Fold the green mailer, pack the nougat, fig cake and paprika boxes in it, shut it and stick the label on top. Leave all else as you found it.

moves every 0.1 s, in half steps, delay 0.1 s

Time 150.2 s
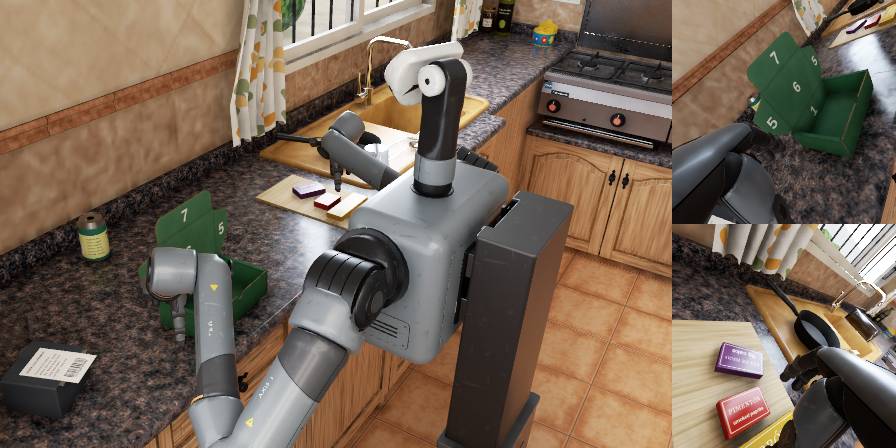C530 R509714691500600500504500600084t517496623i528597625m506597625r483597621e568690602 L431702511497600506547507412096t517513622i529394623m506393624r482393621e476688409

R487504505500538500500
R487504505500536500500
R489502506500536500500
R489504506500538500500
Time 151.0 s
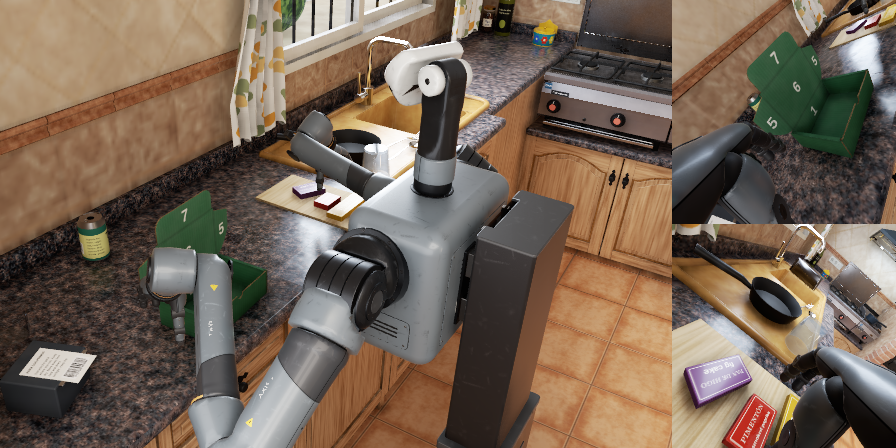C530 R504715693500600500554499584084t517496623i528597625m506597625r483597621e549683604 L431702511497600506547507412096t517513622i529394623m506393624r482393621e476688409

hold
hold
hold
hold
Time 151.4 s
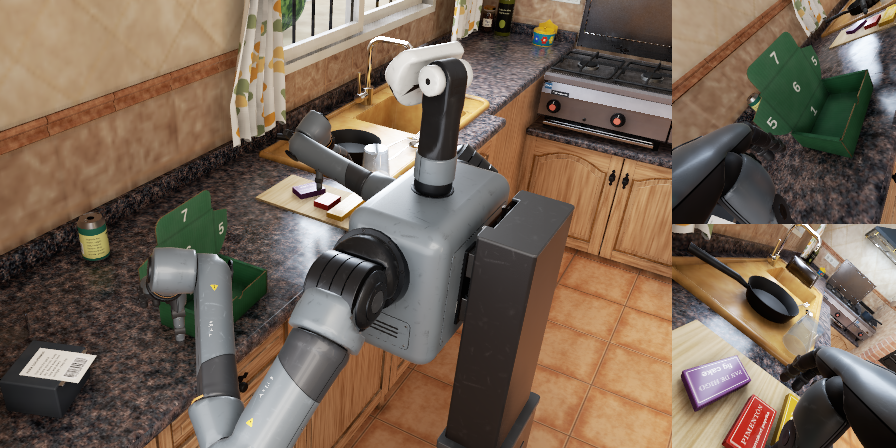C530 R504715693500600500554499584084t517496623i528597625m506597625r483597621e549683604 L431702511497600506547507412096t517513622i529394623m506393624r482393621e476688409

hold
hold
hold
hold
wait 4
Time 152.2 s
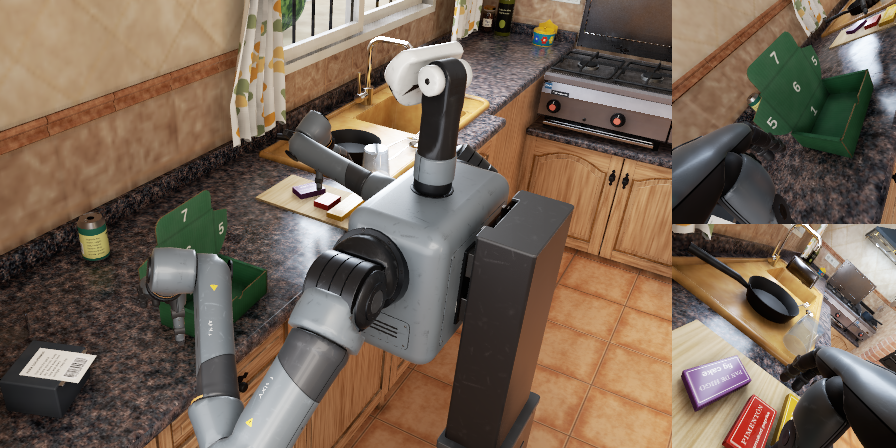C530 R504715693500600500553499585084t517496623i528597625m506597625r483597621e549683604 L431702511497600506547507412096t517513622i529394623m506393624r482393621e476688409

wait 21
R491532506
R482560512498500502500
R484564511 L500500500
R489552506t500503500i500497500m500497500r500499500
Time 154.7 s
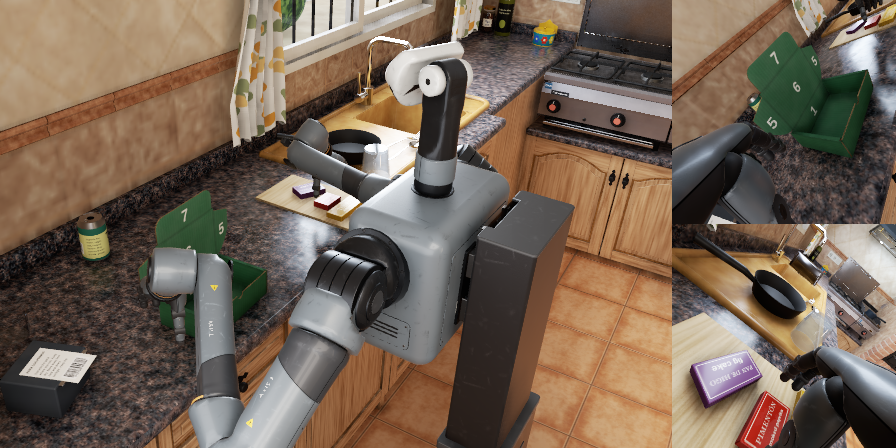C530 R501725695500600499553501585084t517496623i528597625m506597625r483597621e545682603 L431702511497600506547507412096t517513622i529394623m506393624r482393621e476688409

R496544503t500505500i500495500m500495500r500496500
R500534500t500505500
R502520498t500505500i500495500m500495500r500496500
Rt500501500i500499500m500499500r500495500
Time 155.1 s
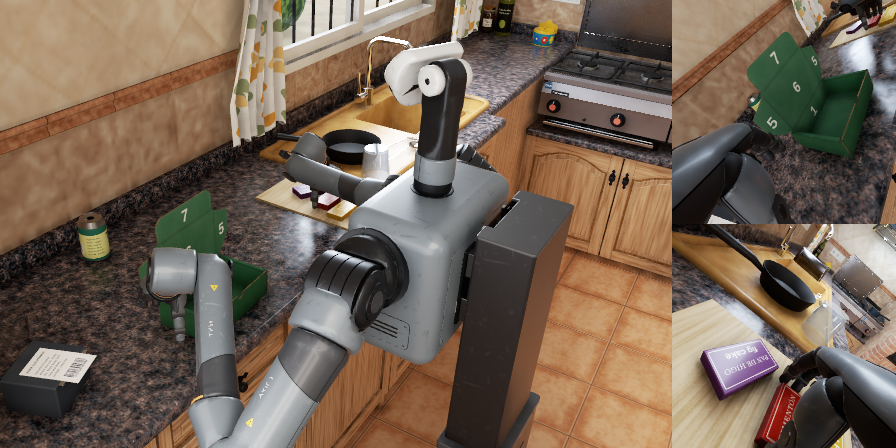C530 R501732695499600500553500585074t517502624i528592625m506592624r483593621e544682602 L431702510497600506547507412096t517513622i529394623m506393624r482393621e476688409

Rt500505500i500497500m500498500
Rt500508500i500496500m500497500r501494500
Rt500511500i500494500m500496500
Rt500510500m500495500r500499500
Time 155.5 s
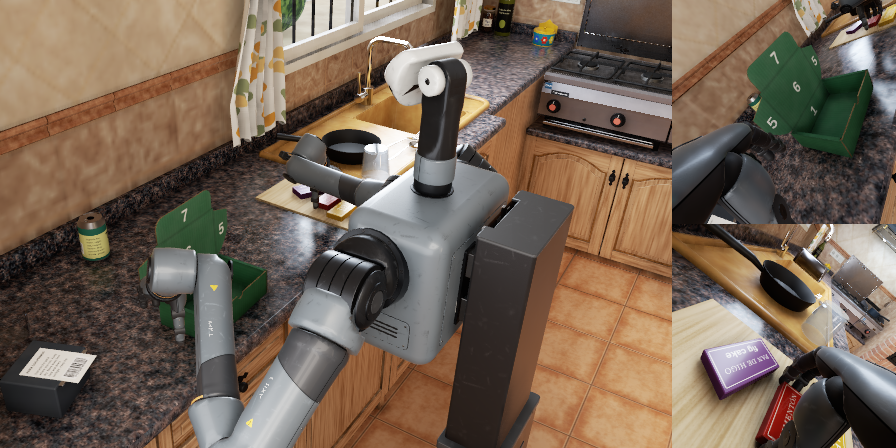C530 R501732696500600500553500585067t517507624i527589625m506592624r484589621e544683602 L431702511497600506547507412096t517513622i529394623m506393624r482393621e476688409

Ri500495500r500499500
Rt500510500i499493500m500493500
hold
Rt501510500i499492500
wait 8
R500484498498498500500
R497460496498496500500
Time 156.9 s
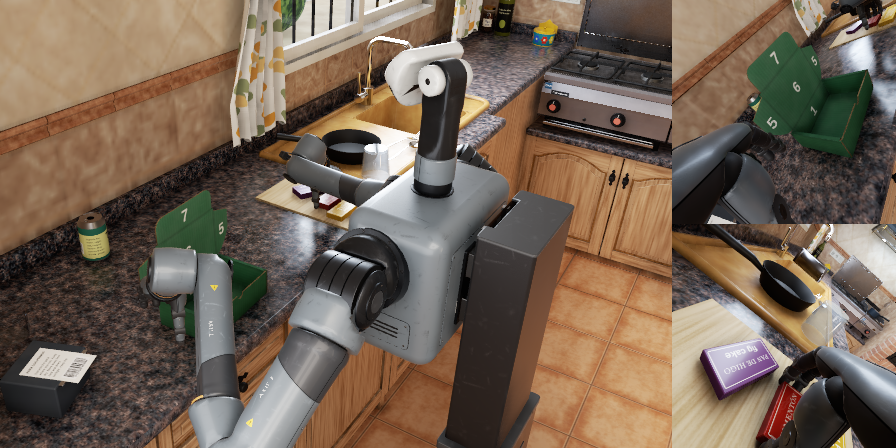C530 R501732695500600500553500585065t517507624i527588624m506589624r484589621e544683602 L431702510497600506547507412096t517513622i529394623m506393624r482393621e476688409

R496424491500488500500
R493406477500478500500
R485416454500470500500e542520498
R477442435500464500500
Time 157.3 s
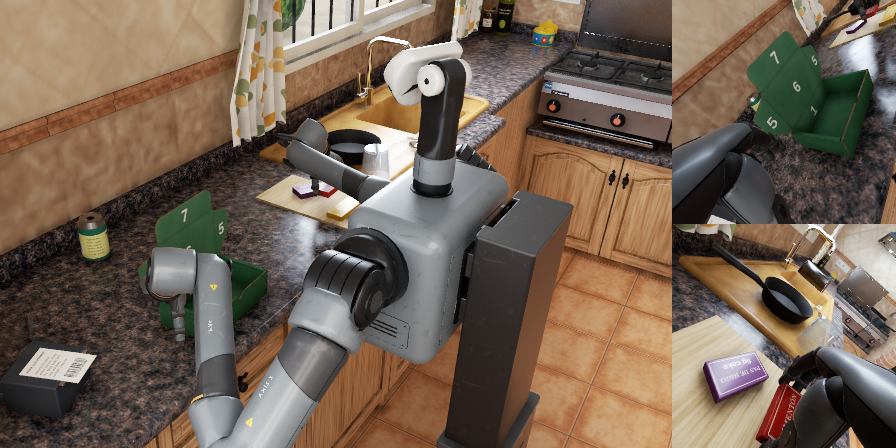C530 R499714690499600500540500592065t517506624i527588624m506588624r484588621e551685602 L431702510497600506547507412096t517513622i529394623m506393624r482393621e476688409

R470470422498462500500
R467490415498460500500
R466498413498460500500
R468500411498460500500
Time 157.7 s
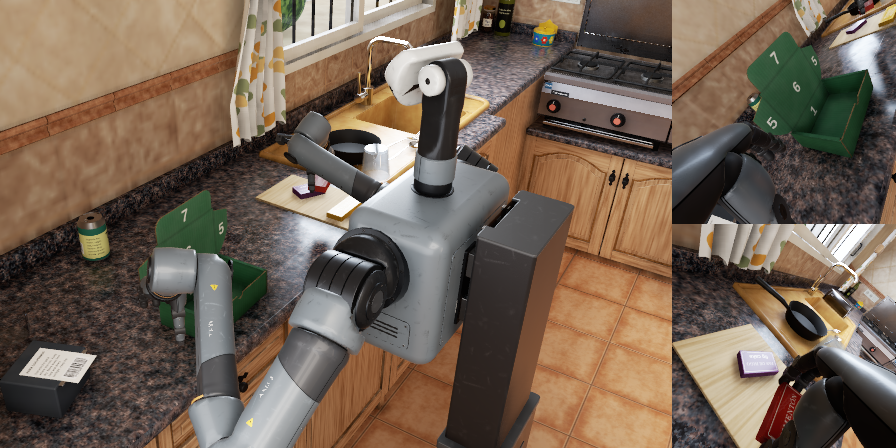C530 R493710675499600500515500599065t517506624i527588624m506588624r484588621e558694597 L431702511497600506547507412096t517513622i529394623m506393624r482393621e476688409

R468500411498460500500
R466500413500462498500
R464500413500462498500e520518480
R466500411498460500500e521516484
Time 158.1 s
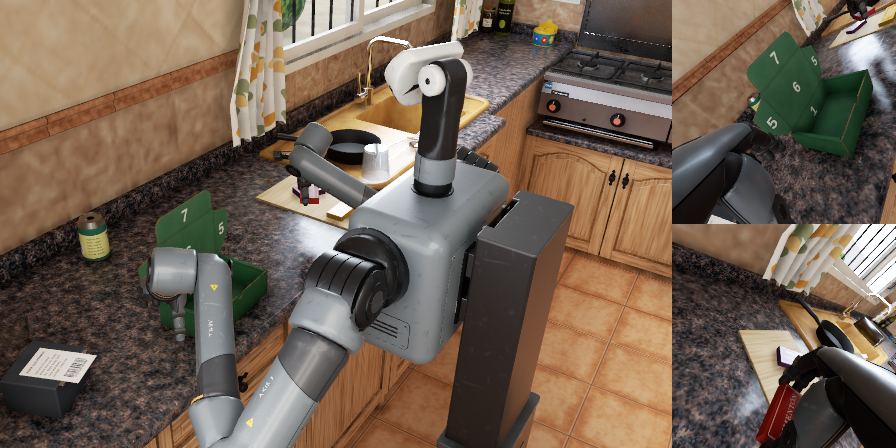C530 R485710653500600501482500598065t517506624i527588624m506588624r484588621e564699591 L431702511497600506547507412096t517513622i529394623m506393624r482393621e476688409

R468498413498460500500e519514482
R466498413498462500500e513512483
R466498413498462500500
R466500413498460500500
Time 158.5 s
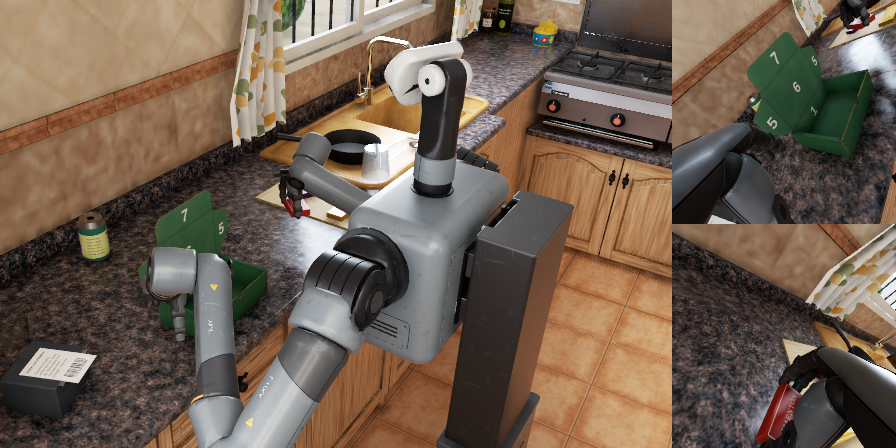C530 R479709637500600500458500591065t517506624i527588624m506588624r484588621e567702587 L431702511497600506547507412096t517513622i529394623m506393624r482393621e476688409

R466500413500460500500
R466498411500462500500
R463498407498464500500
R458500402498464500500
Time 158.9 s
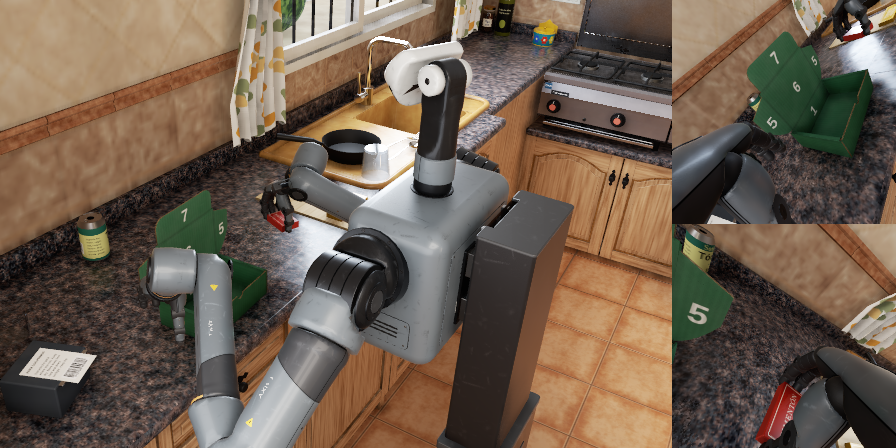C530 R472709617500600500433500575065t517506624i527588624m506588624r484588621e567704585 L431702511497600506547507412096t517513622i529394623m506393624r482393621e476688409

R452500402498468500500
R446502403500476500500
R442502404500482500500
R440504406498488500500e448500486
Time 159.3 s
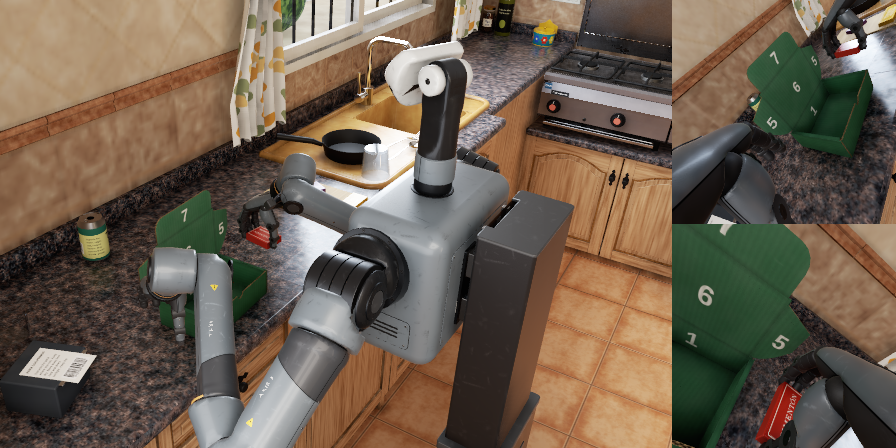C530 R461710596500600500419500559065t517506624i527588624m506588624r484588621e559705581 L431702511497600506547507412096t517513622i529394623m506393624r482393621e476688409

R439506408498492500500
R439504408500492500500
R438504406500492502500
R438504406500492502500e440488473
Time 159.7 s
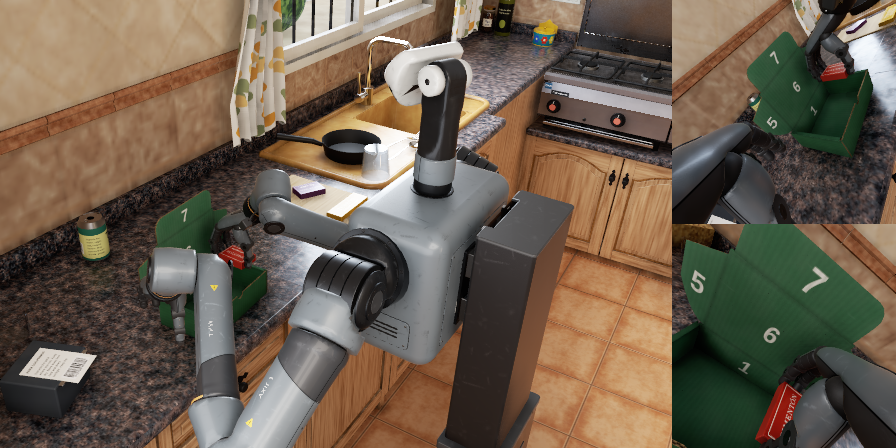C530 R446711573500600500415500552065t517506624i527588624m506588624r484588621e546704576 L431702511497600506547507412096t517513622i529394623m506393624r482393621e476688409

R436504407498494500500e436474497
R442504414498494500500e438462517
R465504448e462472516
hold
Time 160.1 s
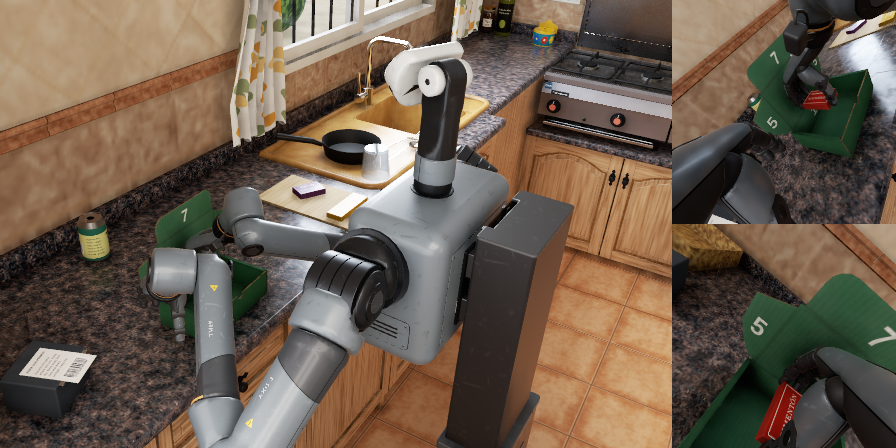C530 R435712556500600500413500549065t517506624i527588624m506588624r484588621e534698577 L431702510497600506547507412096t517513622i529394623m506393624r482393621e476688409

hold
R503498504
hold
hold
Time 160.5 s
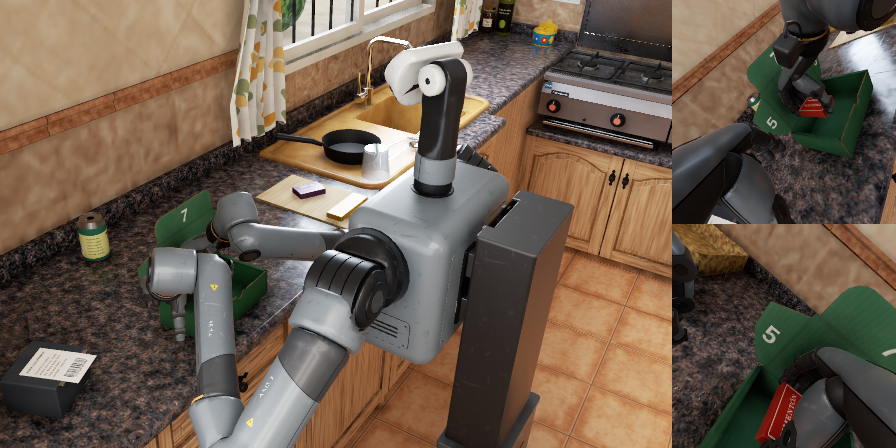C530 R435712556500600499413500549065t517506624i527588624m506588624r484588621e534698577 L431702511497600506547507412096t517513622i529394623m506393624r482393621e476688409

hold
R500498500
hold
hold
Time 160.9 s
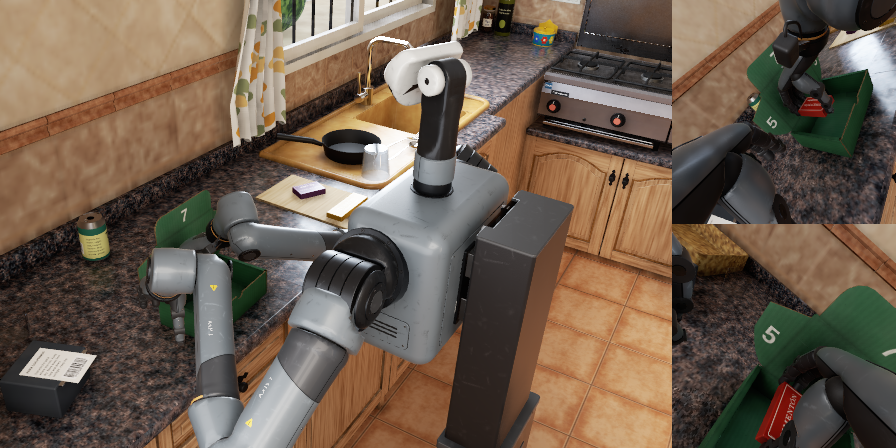C530 R435712556500600499413500549065t517506624i527588624m506588624r484588621e534697577 L431702511497600506547507412096t517513622i529394623m506393624r482393621e476688409

hold
hold
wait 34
R500526500
R502554498
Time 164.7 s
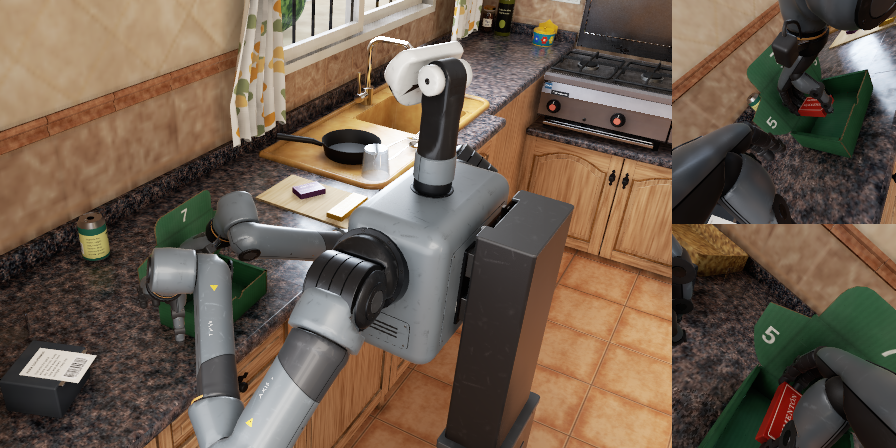C530 R435714556500600499413500549065t517506624i527588624m506588624r484588621e535698577 L431702510497600506547507412096t517513622i529394623m506393624r482393621e476688409

R502566498
R501562496
R502552498
R500538500t501508500i500495500m500498500
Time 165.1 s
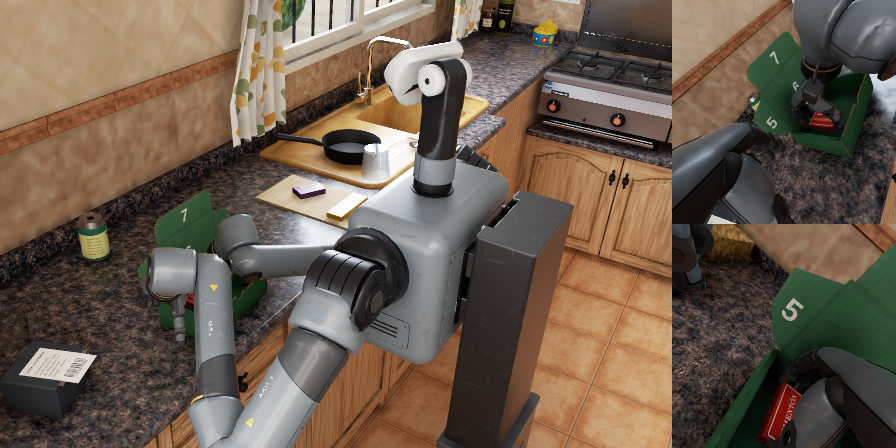C530 R435728555500600499413500549065t517506624i527588624m506588624r484588621e539701576 L431702511497600506547507412096t517513622i529394623m506393624r482393621e476688409

R500530500t500503500i500498500m500499500r500499500
R500526500t500499500i500501500m500501500r500501500
R500514500t500499500i500501500r500502500
R502504500500498500500t500498500i500502500m500502500r500503500
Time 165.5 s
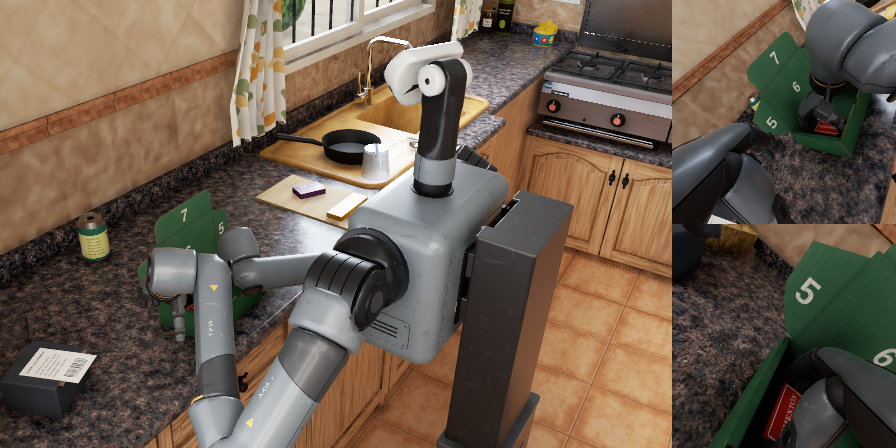C530 R435732555500600499413500549068t517505624i527589624m506589624r484589621e540702575 L431702511497600506547507412096t517513622i529394623m506393624r482393621e476688409

Rt500498500i500503500m500503500r500503500
Rt500494500i501506500m500506500r499506500
Rm500505500r500504500
Ri500503500
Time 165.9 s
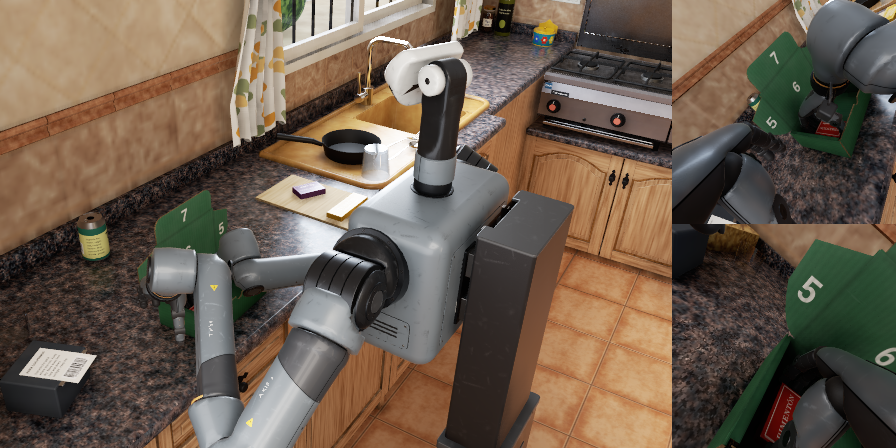C530 R435732555500600499412500548080t517499623i528595624m506595625r483595621e540702575 L431702510497600506547507412096t517513622i529394623m506393624r482393621e476688409

Rm500502500
hold
R500498500
R500466500
R500422500t500501500i500499500e480486510
R506400511m500499500e479482516
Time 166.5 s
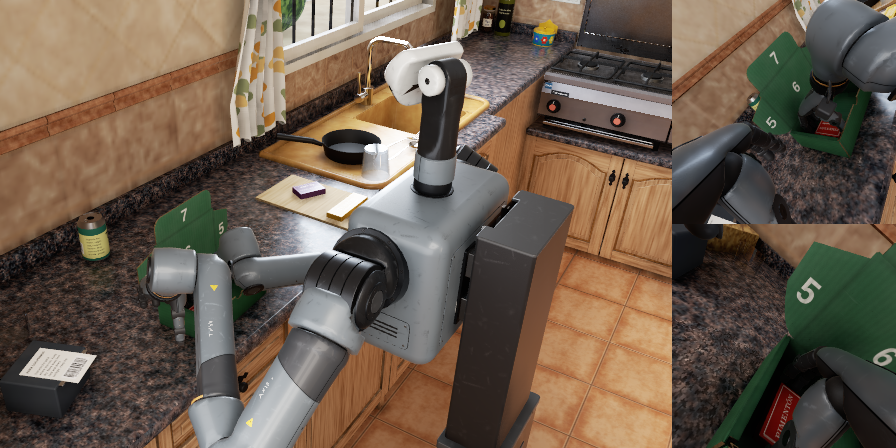C530 R435724555500600499412500548081t517498623i528595624m506596625r483595621e538700576 L431702511497600506547507412096t517513622i529394623m506393624r482393621e476688409

R517404525500502500500t500501500i500498500e487484519
R535434550500504500500t500502500r500496500e513494526
R551470573500504500500t500506501i500496501m500499500e544502534
R560492588500506498500t500503500i500497500m500497500r500499500
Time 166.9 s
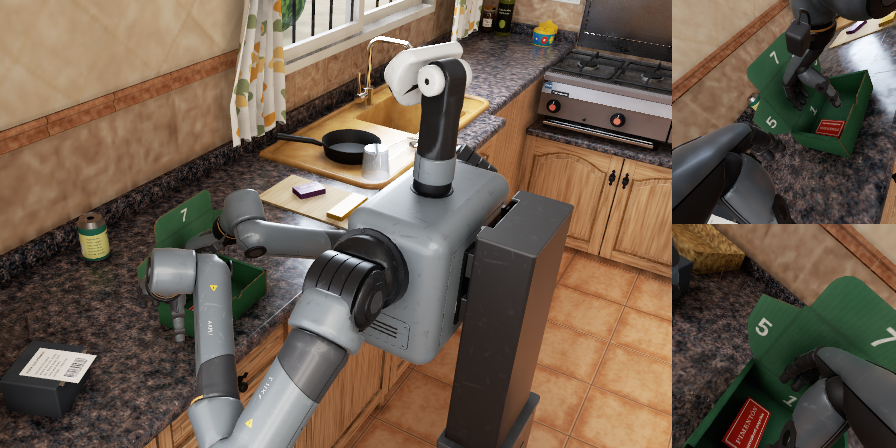C530 R440710563499600499413500550078t517500624i528593624m506595625r483593621e542699582 L431702510497600506547507412096t517513622i529394623m506393624r482393621e476688409

R561496592500506500500t500503500m500499500r500499500
R561498590500506500500t500498500i500501500r500501500
R561498590502506498500t500501500i500499500m500499500r500498500
R559498590502506498500t500505500i500496500m500497500
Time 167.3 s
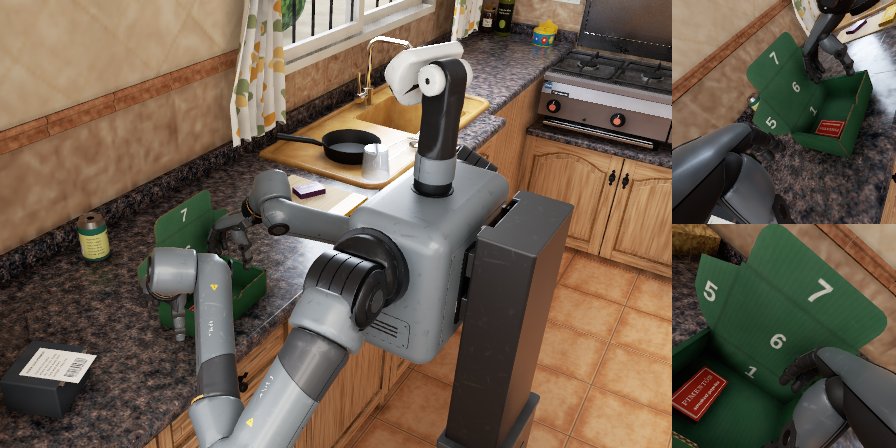C530 R455709585499600499416500554074t517502624i528591625m506593625r483592621e557700588 L431702511497600506546507412096t517513622i529394623m506393624r482393621e476688409

R557500593500506500500t500502500i500498500
R553500593500506500500t500502500i500499500e562488522
R548502596500508500500t500498500i500501500m500499500e551484522
R541502600500510500500m500499500
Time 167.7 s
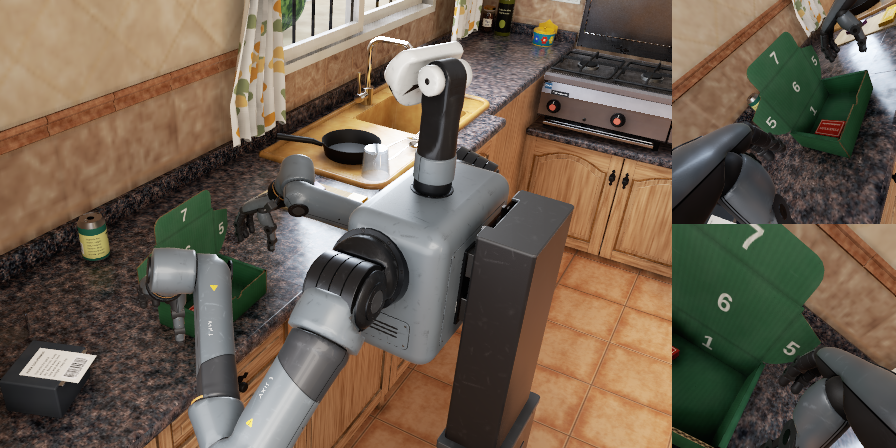C530 R467709606499600499418500558068t517505624i527589625m506591625r484590621e570698593 L431702511497600506547507412096t517513622i529394623m506393624r482393621e476688409

R535504603500510500500
R529504604502512500500
R525504605502512500500
R525504605500512500500
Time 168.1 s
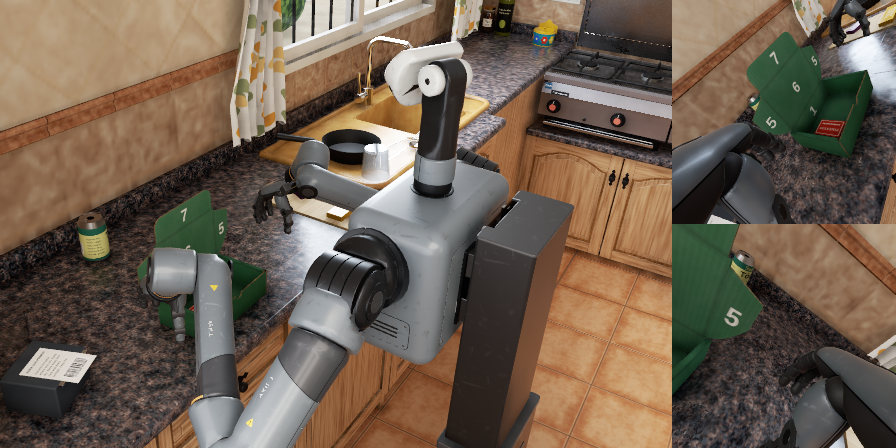C530 R472710625499600500423500564069t517504624i527589625m506590625r484590621e575695596 L431702510497600506547507412096t517513622i529394623m506393624r482393621e476688409

R525504605500512500500
R525506605502512500500
R525504605502512500500
R525504605500512500500
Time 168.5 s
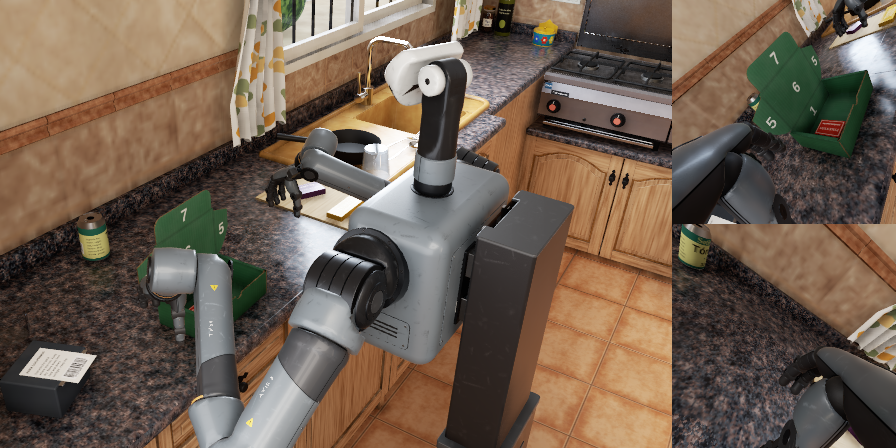C530 R478711648500600499429500570069t517504624i527589625m506590625r484590621e575691600 L431702511497600506547507412096t517513622i529394623m506393624r482393621e476688409

R525504605500512500500
R525506605502512500500
R525504605502512502500
R523504604502512502500
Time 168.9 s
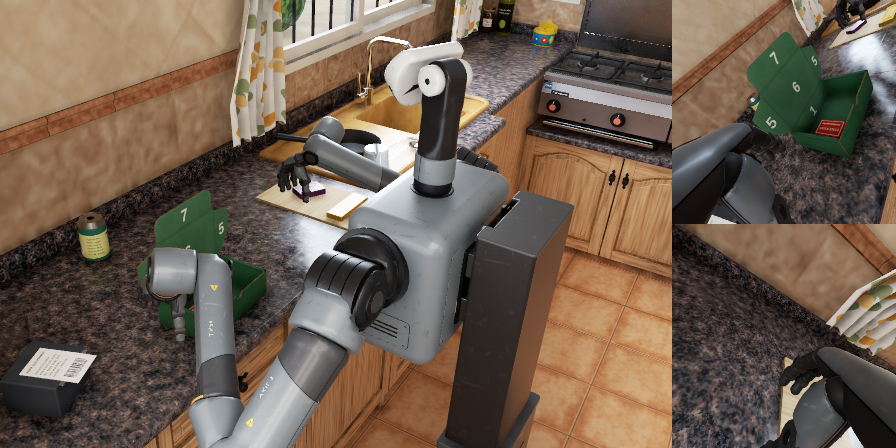C530 R483712672500600499435501576069t517504624i527589625m506590625r484590621e571686605 L431702511497600506547507412096t517513622i529394623m506393624r482393621e476688409

R523504605502512500500
R525504605502512500500
R525506605502512500500
R521506596502510500500
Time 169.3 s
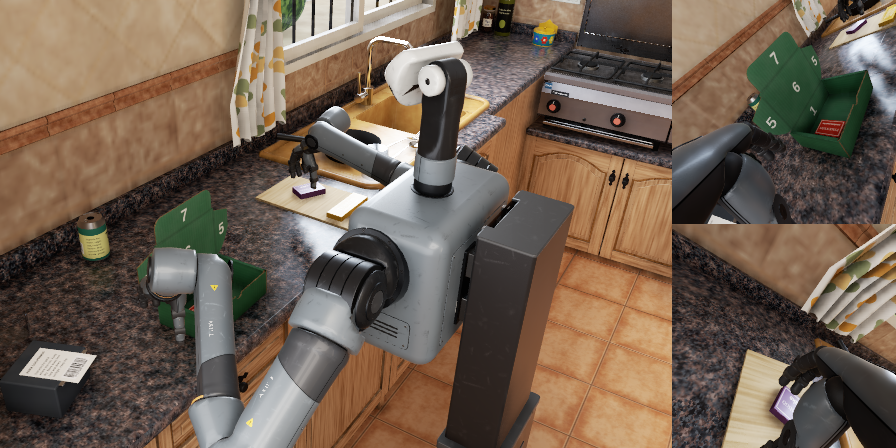C530 R488713695500600499442500582069t517504624i527589625m506590625r484590621e561677611 L431702511497600506547507412096t517513622i529394623m506393624r482393621e476688409

R517504586502510500500e441440522
R517502574502508500500e436432519
R511498545502506500500
R503498514
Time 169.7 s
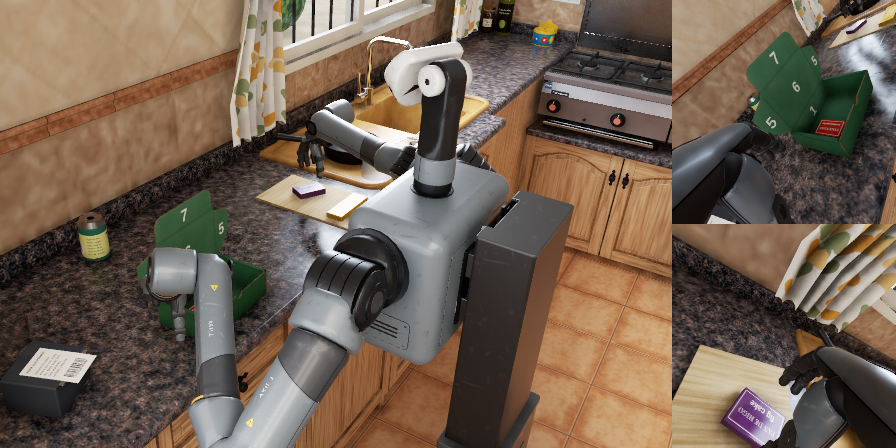C530 R492714712500600499448501585069t517504624i527589625m506590625r484590621e549664614 L431702511497600506547507412096t517513622i529394623m506393624r482393621e476688409

hold
hold
hold
hold
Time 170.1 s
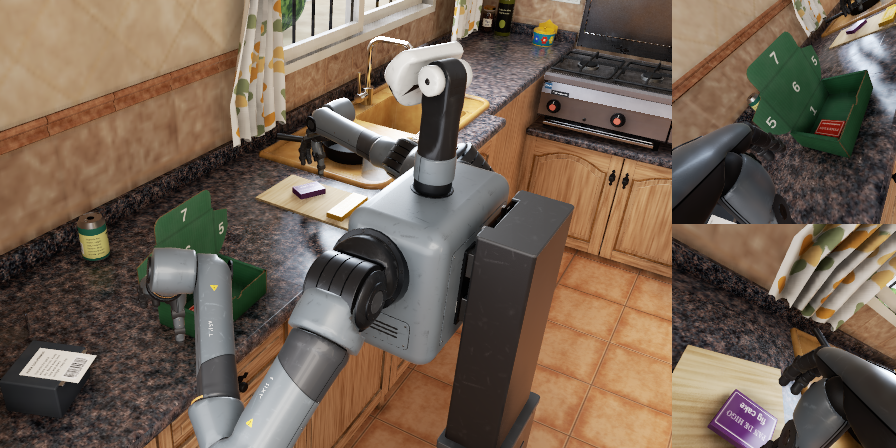C530 R492714713500600499448500585069t517504624i527589625m506590625r484590621e549664614 L431702510497600506547507412096t517513622i529394623m506393624r482393621e476688409

hold
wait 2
R500500500
hold
hold
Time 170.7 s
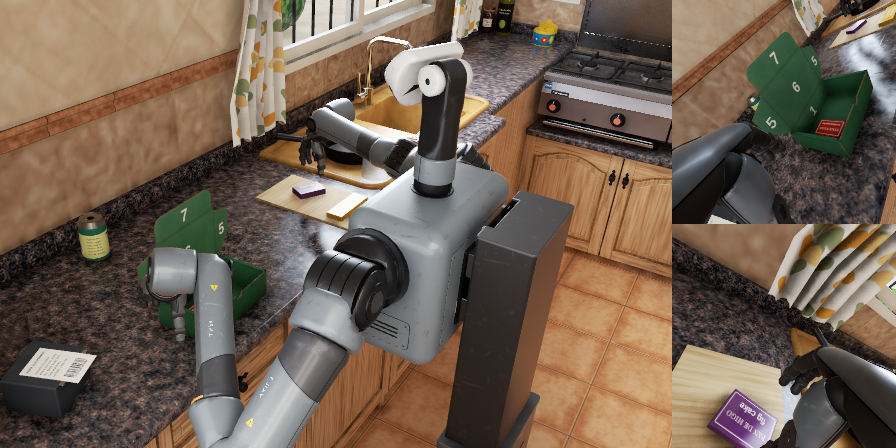C530 R492714713500600500448500585069t517504624i527589625m506590625r484590621e549664614 L431702511497600506547507412096t517513622i529394623m506393624r482393621e476688409

hold
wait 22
R491532494
R483562487
R484568489
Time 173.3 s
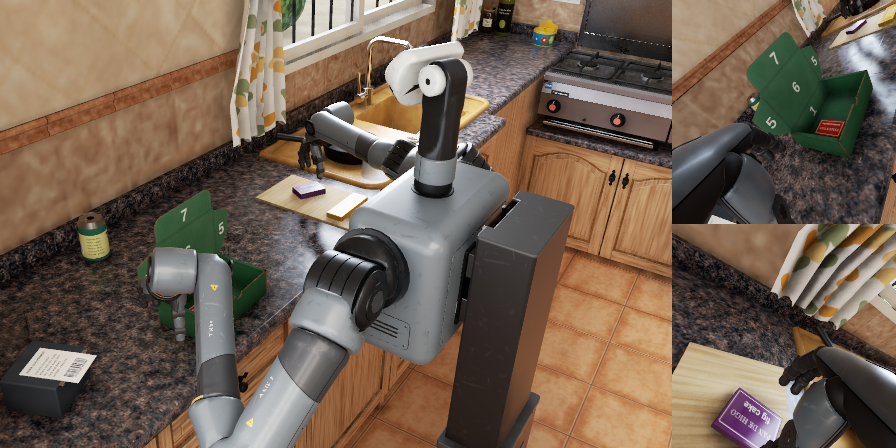C530 R491721711500600499448500585069t517504624i527589625m506590625r484590621e546666613 L431702510497600506547507412096t517513622i529394623m506393624r482393621e476688409

R489554494t500501500i500497500m500497500r500498500
R493536497t500507500i500495500m500495500r501493500
R500520498t500509500m500495500r501491500
R498508500t500503500i500495500m500495500r500496500
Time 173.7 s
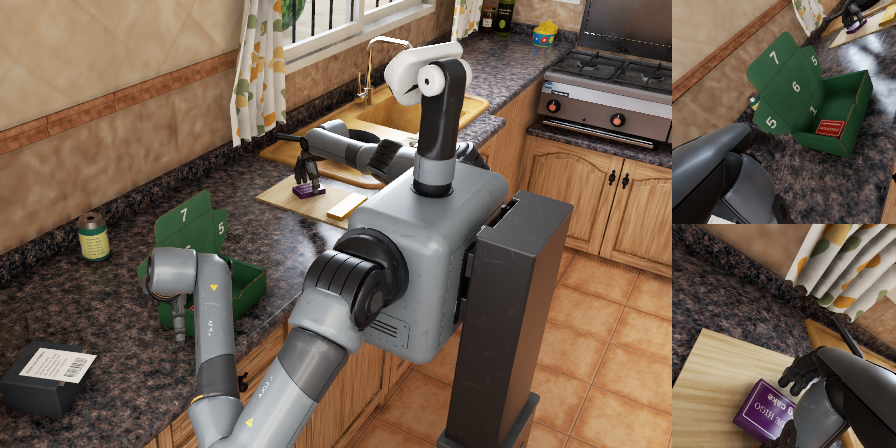C530 R489730711500600500448500585060t517509624i527585625m506586625r484585621e538663611 L431702511497600506547507412096t517513622i529394623m506393624r482393621e476688409

R492508500502498502500t500503500i500495500m500495500r500496500e500492502 Le500500500
R496512501t500500499i500499500m500499500r500496499e503486505
R511514502500502500500t500506500i500498500m500499500e509488506
R512512500t500511499i500495499m500498499r500499500
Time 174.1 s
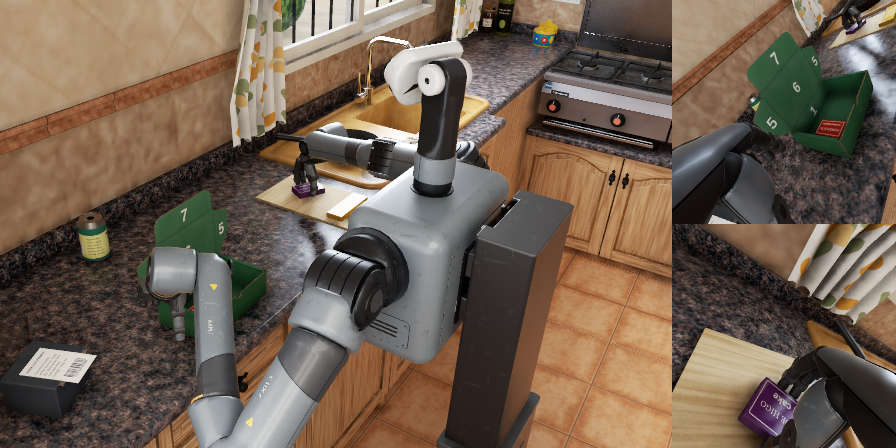C530 R489732711499600500448499585054t517512624i527582625m506583625r484580621e539662612 L431702510497600506547507412096t517513622i529394623m506393624r482393621e476688409

Ri499493500m500497500r500499500
R502502500t500510499m500496500r500498500
Ri499493500m500496500
Rt501510499i499493499
hold
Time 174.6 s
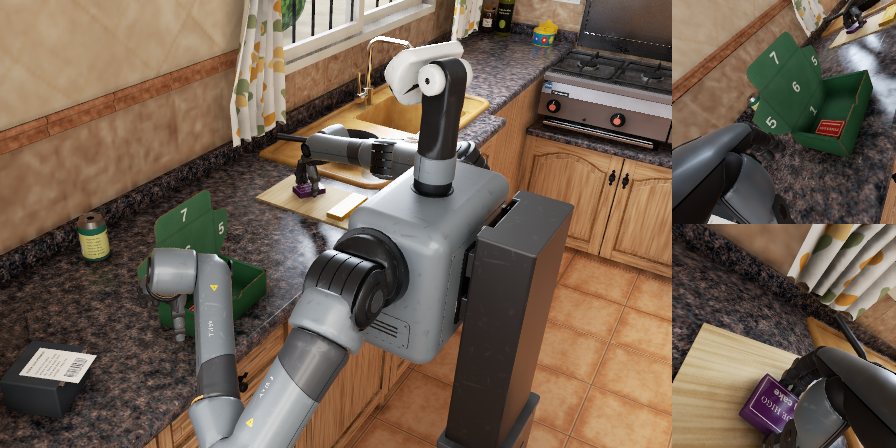C530 R489732711499600500448499585050t516514623i527580624m506581624r485579621e539661612 L431702510497600506547507412096t517513622i529394623m506393624r482393621e476688409

Rr500498500
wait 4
R495498493498498498500e513510502
R499486496498500500500e528522507
R503474504
R504456501
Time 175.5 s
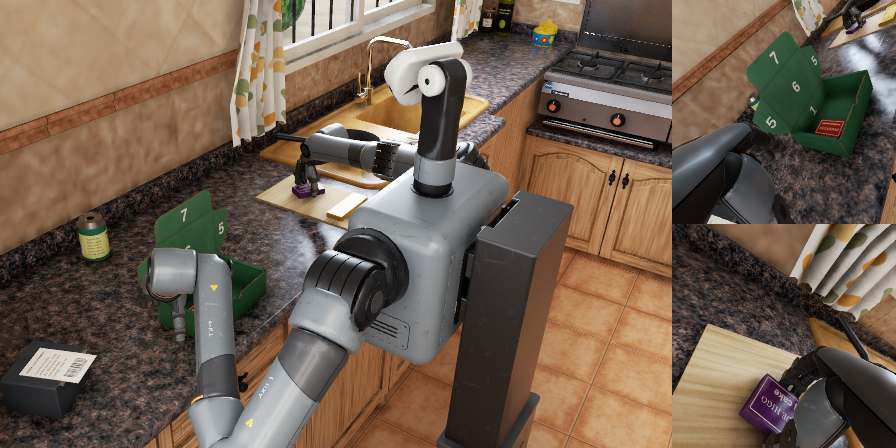C530 R489731710499600499448500585050t517514624i527580624m506580624r485579621e544664613 L431702511497600506547507412096t517513622i529394623m506393624r482393621e476688409

R498426490500498500500
R494408473500494500500
R489414445500490500500
R483440418500488500500
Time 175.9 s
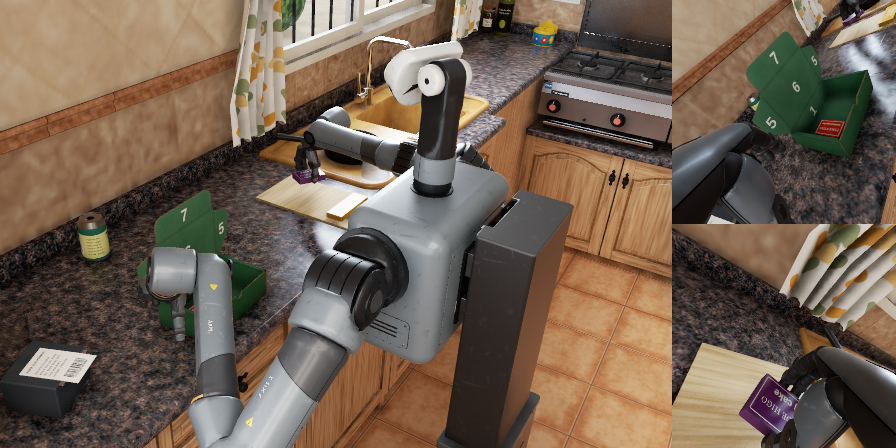C530 R488715707499600500446500584050t517514624i527580624m506580625r485579621e561666616 L431702511497600506546507412096t517513622i529394623m506393624r482393621e476688409

R478470400500488500500
R476492393498486500500
R476500391498486500500
R476502393498486500500
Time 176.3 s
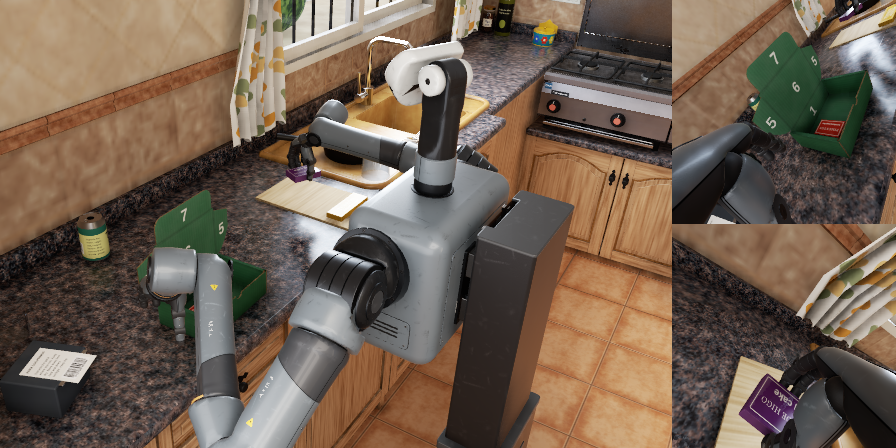C530 R484709685499600501438499578050t517514624i527580624m506580624r485579621e575670614 L431702511497600506547507412096t517513622i529394623m506393624r482393621e476688409

R476502391498486498500
R476502391498486498500
R474502389498486500500e521510492
R474502389498486500500e515508493
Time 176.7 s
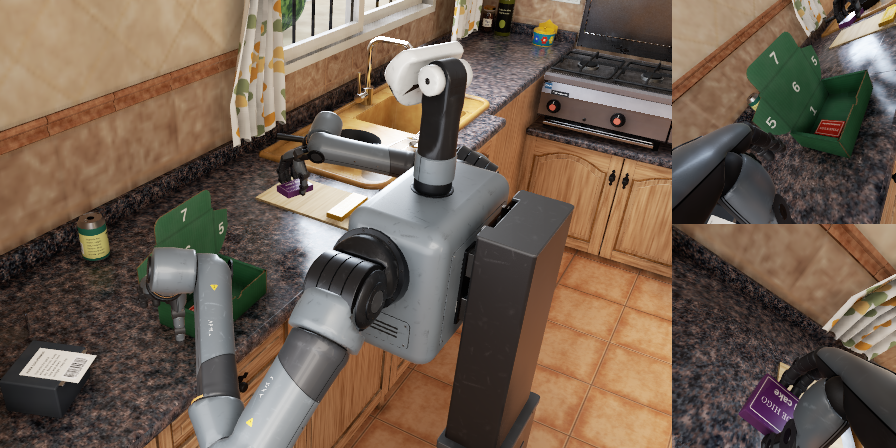C530 R479709659500600501430499571050t517514624i527580624m506580625r485579621e582672612 L431702511497600506547507412096t517513622i529394623m506393624r482393621e476688409

R476500393498486500500
R478502392498488500500
R476502391498488500500
R476500393498486498500
